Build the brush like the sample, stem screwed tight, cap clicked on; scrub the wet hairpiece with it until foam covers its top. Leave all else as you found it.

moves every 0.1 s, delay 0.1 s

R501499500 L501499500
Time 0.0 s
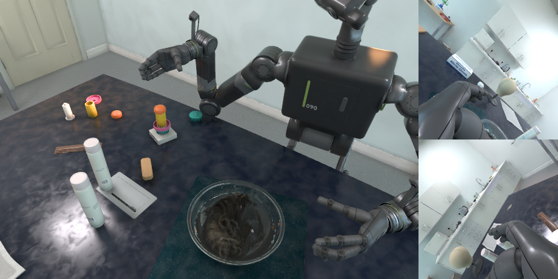C541 R465599451487506401402511513096t515488623i521606624m504606625r487607622l472604602e505670514 L562634342406506533533503594096t515512623i521394624m504394625r487393622l472396602e678670377

B497497499
B489489498
L500499501 B478477495
B468467493
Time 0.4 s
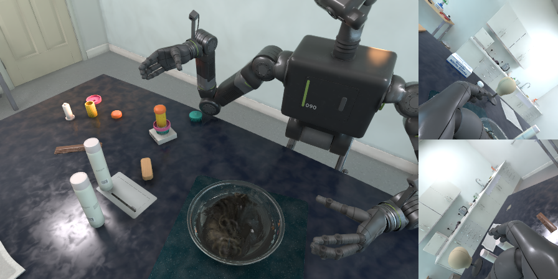C541 R464599453487506401402511514096t515488623i521606624m504606625r487607622l472604602e505670516 L561634344406505534534502594096t515512623i521394624m504394625r487393622l472396602e677670379

B461460491
B457456491
B457456491
B461461491
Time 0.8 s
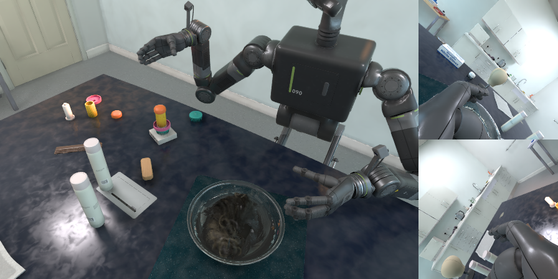C541 R458599481484505401402511516096t515488623i521606624m504606625r487607622l472604602e501670539 L551633370407506536536503593096t515512623i521394624m504394625r487393622l472396602e670670399

B468468492
B478477495
B489488498
B496494499
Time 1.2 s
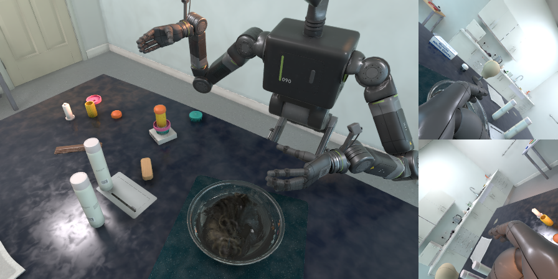C541 R454599502482505402402511518096t515488623i521606624m504606625r487607622l472604602e497670561 L545633388408506538538503592096t515512623i521394624m504394625r487393622l472396602e664670416

B499491498
B497481497
B494470495
B491461494
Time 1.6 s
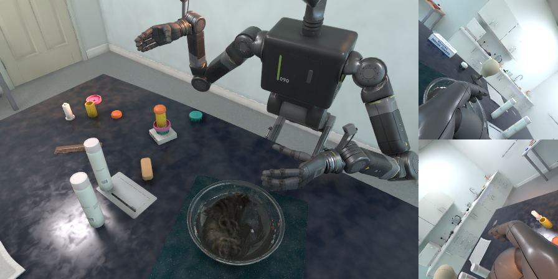C541 R451599504482506402402510519096t515488623i521606624m504606625r487607622l472604602e494670565 L541634390408505538538503592096t515512623i521394624m504394625r487393622l472396602e660670419

B489453493
B488447492
B487441490
B486436489
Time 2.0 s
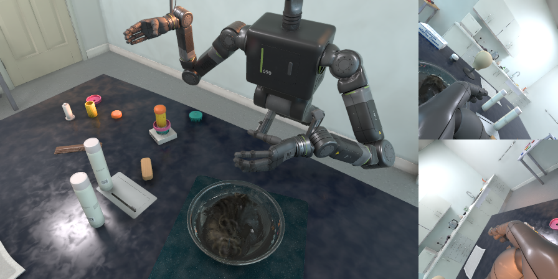C541 R436599523480506402403511521096t515488623i521606624m504606625r487607622l472604602e483670580 L524634407409505540541503591096t515512623i521394624m504394625r487393622l472396602e645670432

B485433489
B484432489
B484430489
B485432489
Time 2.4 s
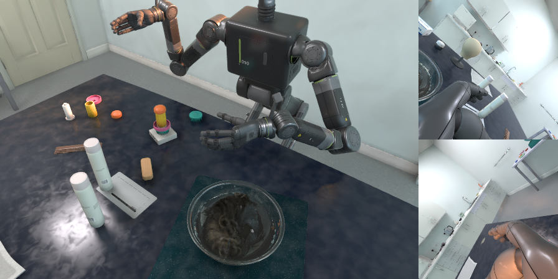C541 R417599549476506403404511524096t515488623i521606624m504606625r487607622l472604602e466670604 L501634430410506543543503590096t515512623i521394624m504394625r487393622l472396602e624670450

B486434490
B486439490
B487443491
B489450491
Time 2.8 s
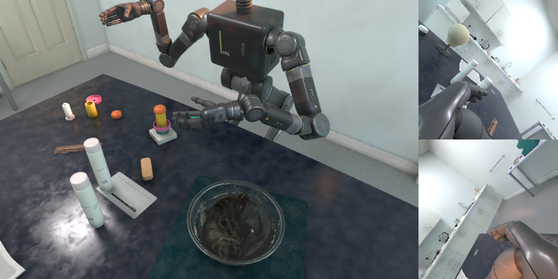C541 R399599574474506404404511527096t515488623i521606624m504606625r487607622l472604602e449670628 L479634453411506546546503589096t515512623i521394624m504394625r487393622l472396602e602670470

B491457493
B492465494
B494474496
B496484497
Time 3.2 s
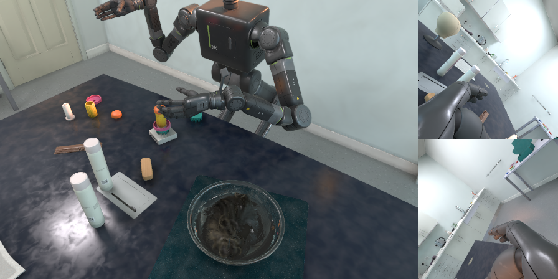C541 R388599591472506404405511529096t515488623i521606624m504606625r487607622l472604602e438670645 L466634468412506548548503588096t515512623i521394624m504394625r487393622l472396602e589670484

B499493499
hold
hold
hold
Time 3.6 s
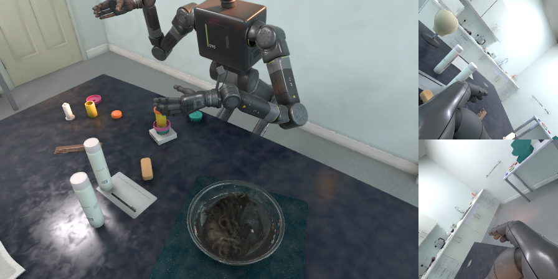C541 R387599593472506404405511529096t515488623i521606624m504606625r487607622l472604602e436670649 L465634470412506548548503588096t515512623i521394624m504394625r487393622l472396602e585670487

hold
hold
hold
hold
